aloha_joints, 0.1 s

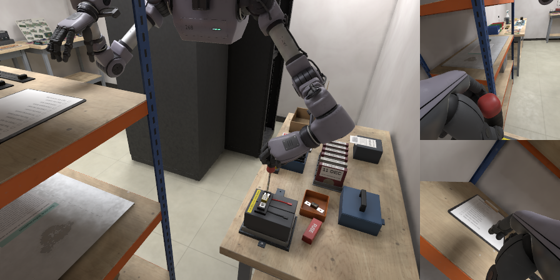R joints 38 23 123 -155 107 -170, 537 -224 544, 26 -2 -97, 96 5 26, 96, tips 15 -12 123, 26 105 124, 5 106 125, -16 106 122, -40 102 103. L joints 20 40 81 85 -102 -43, 442 395 275, -38 -25 -89, -54 84 0, 24, tips 16 -26 124, 22 -66 125, 5 -65 124, -12 -43 56, -28 -41 51. Torso joints 749. Base. Camera 1144 476 755, -79 -33 -52, -39 92 0
[0.354, 0.702, 1.422, 1.476, -1.783, -0.744, 0.25, 0.016, -0.026, 0.124, 0.022, -0.066, 0.125, 0.005, -0.065, 0.124, -0.012, -0.043, 0.056, -0.028, -0.041, 0.051, 0.669, 0.402, 2.145, -2.713, 1.859, -2.965, 1.00, 0.015, -0.012, 0.123, 0.026, 0.105, 0.124, 0.005, 0.106, 0.125, -0.016, 0.106, 0.122, -0.040, 0.102, 0.103, 0.749, 0.000, 0.000, 0.000]

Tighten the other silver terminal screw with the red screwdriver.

[0.371, 0.683, 1.406, 1.452, -1.821, -0.769, 0.10, 0.018, -0.063, 0.108, 0.021, -0.047, 0.118, 0.005, -0.049, 0.118, -0.012, -0.043, 0.056, -0.028, -0.041, 0.051, 0.670, 0.405, 2.143, -2.709, 1.859, -2.963, 1.00, 0.015, -0.012, 0.123, 0.026, 0.105, 0.124, 0.005, 0.106, 0.125, -0.016, 0.106, 0.122, -0.040, 0.102, 0.103, 0.749, 0.000, 0.000, 0.000]
